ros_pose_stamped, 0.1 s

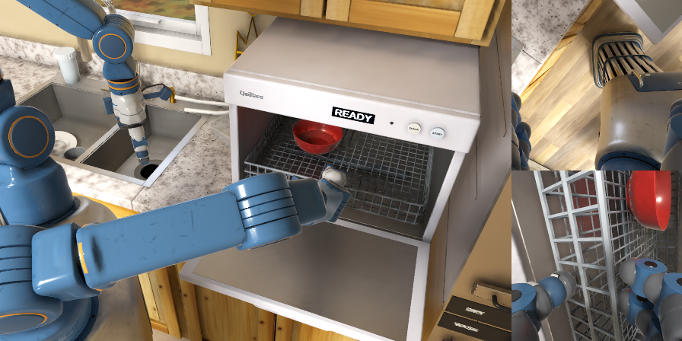R 677 58 85, 47 67 -57, 56 28 78, 33, tips 0 -28 116, 15 27 118, -15 27 118. L 251 183 285, 0 0 -100, 0 -100 0, 115, tips 0 72 116, 15 -71 117, -15 -71 117. Camera 179 -609 822, 31 70 -64, 91 -41 0
right_pose: {position: {x: 0.6773, y: 0.0578, z: 0.0850}, orientation: {x: 0.390, y: 0.797, z: 0.456, w: 0.072}}
right_gripper: {position: 0.0332}
right_thumb: {thumb_x: 0.0000, thumb_y: -0.0285, thumb_z: 0.1157}
right_index: {index_x: 0.0153, index_y: 0.0273, index_z: 0.1176}
right_middle: {middle_x: -0.0153, middle_y: 0.0273, middle_z: 0.1176}
left_pose: {position: {x: 0.2508, y: 0.1833, z: 0.2847}, orientation: {x: 1.000, y: 0.000, z: 0.000, w: 0.000}}
left_gripper: {position: 0.1146}
left_thumb: {thumb_x: 0.0000, thumb_y: 0.0720, thumb_z: 0.1156}
left_index: {index_x: 0.0152, index_y: -0.0707, index_z: 0.1173}
left_middle: {middle_x: -0.0152, middle_y: -0.0707, middle_z: 0.1173}

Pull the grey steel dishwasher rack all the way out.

right_pose: {position: {x: 0.6776, y: 0.0585, z: 0.0798}, orientation: {x: 0.392, y: 0.794, z: 0.459, w: 0.073}}
right_gripper: {position: 0.0242}
right_thumb: {thumb_x: 0.0000, thumb_y: -0.0235, thumb_z: 0.1157}
right_index: {index_x: 0.0153, index_y: 0.0223, index_z: 0.1176}
right_middle: {middle_x: -0.0153, middle_y: 0.0223, middle_z: 0.1176}
left_pose: {position: {x: 0.2505, y: 0.1830, z: 0.2848}, orientation: {x: 1.000, y: 0.000, z: 0.000, w: 0.000}}
